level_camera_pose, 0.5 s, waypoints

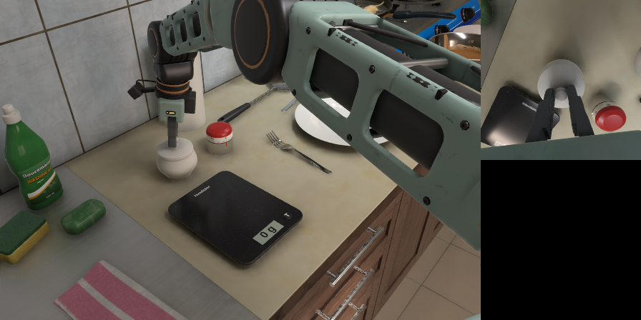R -165 504 745, -13 99 0, -4 -1 100, 18. Camera 579, -2 59 80, 100 4 0
R459626436487599500496499600018

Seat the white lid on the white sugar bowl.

R459626436487599500496499600031
